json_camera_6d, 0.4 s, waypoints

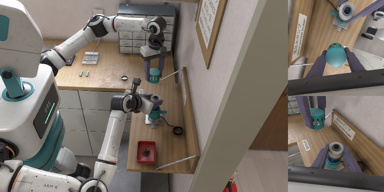R 51 16 1036, 51 -5 86, 78 45 -44, 44. L 47 -95 1106, -3 72 69, -90 29 -33, 57. Base. Camera 860, 3 -72 -69
{"right": {"position": [0.051, 0.016, 1.036], "rotation": [0.369, -0.891, -0.266, 0.778, 0.452, -0.436], "gripper": 0.044}, "left": {"position": [0.047, -0.095, 1.106], "rotation": [0.440, 0.627, -0.642, -0.898, 0.287, -0.335], "gripper": 0.057}, "base": [0.000, 0.000, 0.000]}

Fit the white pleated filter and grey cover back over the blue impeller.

{"right": {"position": [0.049, 0.034, 1.054], "rotation": [0.368, -0.891, -0.266, 0.778, 0.452, -0.436], "gripper": 0.040}, "left": {"position": [0.047, -0.095, 1.106], "rotation": [0.440, 0.627, -0.642, -0.898, 0.287, -0.335], "gripper": 0.047}, "base": [0.000, 0.000, 0.000]}
